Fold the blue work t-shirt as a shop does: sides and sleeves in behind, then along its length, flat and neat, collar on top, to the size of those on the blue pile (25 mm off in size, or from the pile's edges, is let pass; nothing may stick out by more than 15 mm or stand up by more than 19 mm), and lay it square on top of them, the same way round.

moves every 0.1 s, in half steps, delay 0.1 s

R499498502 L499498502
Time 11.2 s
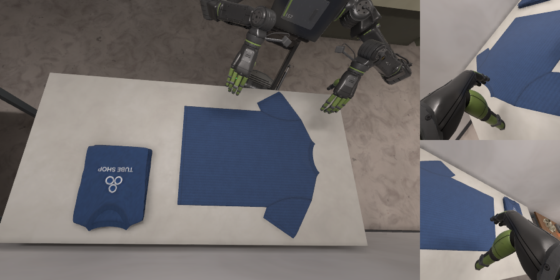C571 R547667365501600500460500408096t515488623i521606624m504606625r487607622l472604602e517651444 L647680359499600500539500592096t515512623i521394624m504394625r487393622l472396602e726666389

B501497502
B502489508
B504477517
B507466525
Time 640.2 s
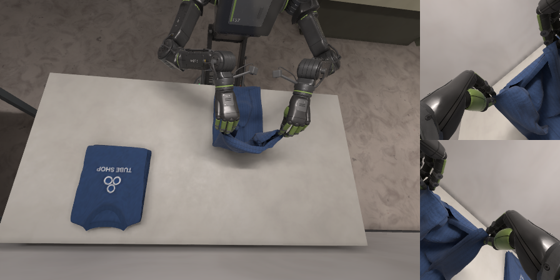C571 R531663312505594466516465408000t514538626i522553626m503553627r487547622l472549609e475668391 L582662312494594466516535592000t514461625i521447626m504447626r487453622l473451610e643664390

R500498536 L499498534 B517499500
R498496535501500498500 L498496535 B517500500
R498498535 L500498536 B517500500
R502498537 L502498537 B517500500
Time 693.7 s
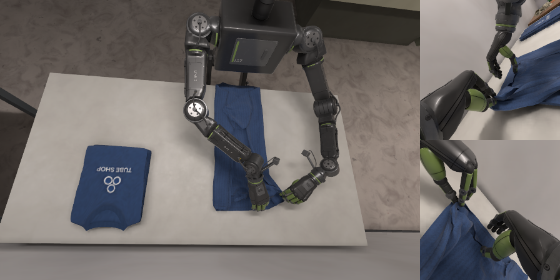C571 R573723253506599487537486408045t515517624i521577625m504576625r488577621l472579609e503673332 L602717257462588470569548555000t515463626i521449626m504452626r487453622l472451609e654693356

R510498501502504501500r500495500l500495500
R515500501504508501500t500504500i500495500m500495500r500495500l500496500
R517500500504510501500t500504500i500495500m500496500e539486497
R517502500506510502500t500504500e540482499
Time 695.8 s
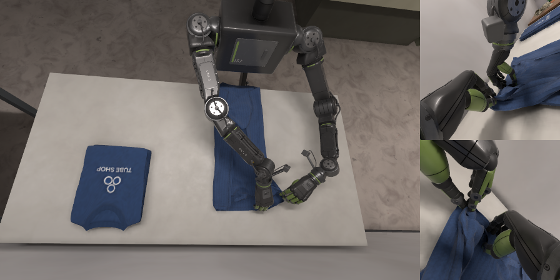C571 R580732253500600496525496403028t515525624i521568625m504569625r488568621l472571609e522672334 L602717257462588470569548555000t515463626i521449626m504452626r487453622l472451609e654694356

Rl500495500
R500496500t500505500i500495500m500495500r500495500l500495500
R500498500t500504500i500495500m500495500r500495500l500495500
R500498500t500504500i500495500m500495500r500495500l500494500
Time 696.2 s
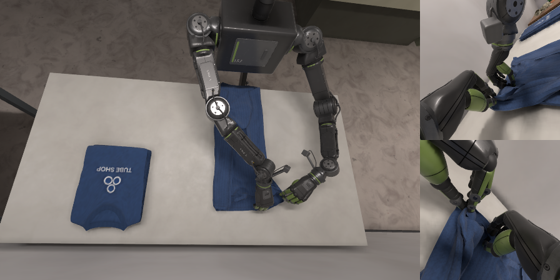C571 R580732252500600496525496403016t515531624i521562625m504562625r488562621l472564609e524671335 L602717257462588470569548555000t515463626i521449626m504452626r487453622l472451609e654694356

Rt500504500i500495500m500495500r500495500l500494500
R497496501t500504500i500495500m500495500r500495500l501494500
Rt500505500i500494500m500495500r500495500l501494500
Rt500505500i500494500m500495500r500495500l500494500
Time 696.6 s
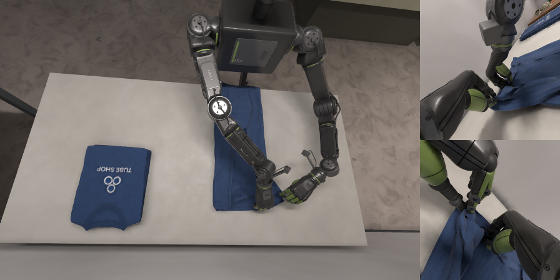C571 R581732251500600496525496403006t515536625i521556626m504556625r488556622l472557609e525671335 L602717257462588470569548555000t515463626i521449626m504452626r487453622l472451609e654694356

Rt499505500i500494500m500495500r500495500l500494500
Rt499505500i500493499m500495500r500495500l500495500
Rt500507500m500495500r500495500
Rt500508499m500495499
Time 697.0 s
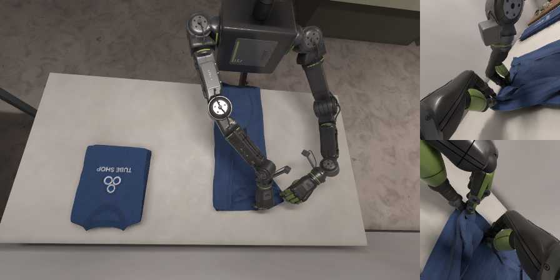C571 R581732251500600496525496403000t515538626i521551626m504551626r488550622l472550610e525671335 L602717257462588470569548555000t515463626i521449626m504452626r487453622l472451609e654694356

Rt501508497i499495498m500498498
Rt501512495i499492497m500496497
Rt501513495i499491497
hold
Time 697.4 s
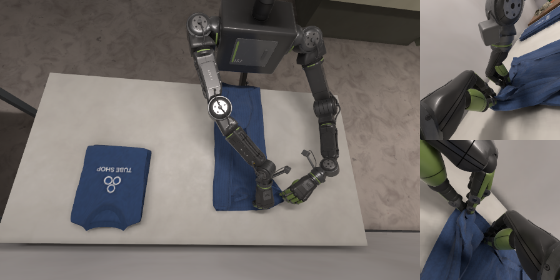C571 R581732251500600496525496403000t514539625i521551626m503550625r488547622l472549609e525671335 L602717257462588470569548555000t515463626i521449626m504452626r487453622l472451609e654694356

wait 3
Rm501497499
hold
R496498505
hold
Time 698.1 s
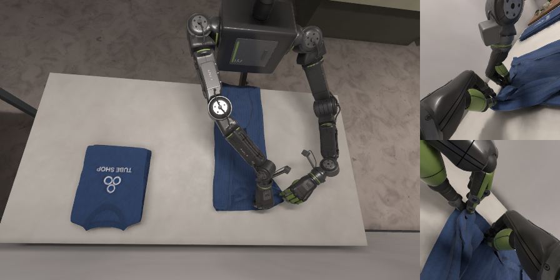C571 R581732251500600496525496403000t514539625i521550626m504550626r488547622l472549609e525671335 L602717257462588470569548555000t515463626i521449626m504452626r487453622l472451609e654694356

hold
hold
R499492502496500499500
R501488498492500497500
